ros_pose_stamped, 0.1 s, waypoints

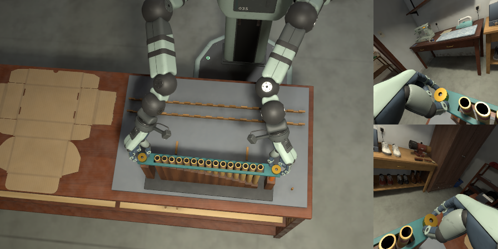R 695 -326 254, 35 21 -91, 50 -86 0, 12, tips 12 22 104, 13 55 105, 6 38 53, -8 36 47. L 694 95 256, 31 -22 -92, -58 -81 -1, 15, tips 13 -21 104, 13 -62 105, 5 -37 62, -8 -34 55. Base. Camera 1066 -75 1664, -33 -8 -94, -10 99 -5
right_pose: {position: {x: 0.6948, y: -0.3262, z: 0.2539}, orientation: {x: -0.944, y: -0.255, z: -0.201, w: 0.056}}
right_gripper: {position: 0.0122}
right_thumb: {thumb_x: 0.0124, thumb_y: 0.0217, thumb_z: 0.1043}
right_index: {index_x: 0.0133, index_y: 0.0552, index_z: 0.1051}
right_middle: {middle_x: 0.0057, middle_y: 0.0377, middle_z: 0.0528}
right_ring: {ring_x: -0.0083, ring_y: 0.0361, ring_z: 0.0469}
left_pose: {position: {x: 0.6943, y: 0.0945, z: 0.2560}, orientation: {x: 0.934, y: -0.300, z: 0.186, w: 0.056}}
left_gripper: {position: 0.0153}
left_thumb: {thumb_x: 0.0129, thumb_y: -0.0214, thumb_z: 0.1042}
left_index: {index_x: 0.0131, index_y: -0.0617, index_z: 0.1052}
left_middle: {middle_x: 0.0051, middle_y: -0.0368, middle_z: 0.0620}
left_ring: {ring_x: -0.0084, ring_y: -0.0338, ring_z: 0.0553}
base: {forward: 0.0000, left: 0.0000, turn_left: 0.000}

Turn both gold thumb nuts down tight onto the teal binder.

right_pose: {position: {x: 0.6949, y: -0.3257, z: 0.2539}, orientation: {x: -0.943, y: -0.261, z: -0.199, w: 0.057}}
right_gripper: {position: 0.0000}
right_thumb: {thumb_x: 0.0143, thumb_y: 0.0368, thumb_z: 0.1002}
right_index: {index_x: 0.0153, index_y: 0.0424, index_z: 0.1012}
right_middle: {middle_x: 0.0058, middle_y: 0.0377, middle_z: 0.0528}
right_ring: {ring_x: -0.0083, ring_y: 0.0362, ring_z: 0.0468}
left_pose: {position: {x: 0.6952, y: 0.0968, z: 0.2566}, orientation: {x: 0.853, y: -0.510, z: 0.100, w: 0.055}}
left_gripper: {position: 0.0000}
left_thumb: {thumb_x: 0.0140, thumb_y: -0.0309, thumb_z: 0.1022}
left_index: {index_x: 0.0141, index_y: -0.0487, index_z: 0.1032}
left_middle: {middle_x: 0.0051, middle_y: -0.0368, middle_z: 0.0600}
left_ring: {ring_x: -0.0084, ring_y: -0.0338, ring_z: 0.0533}
base: {forward: -0.0001, left: -0.0003, turn_left: 0.000}
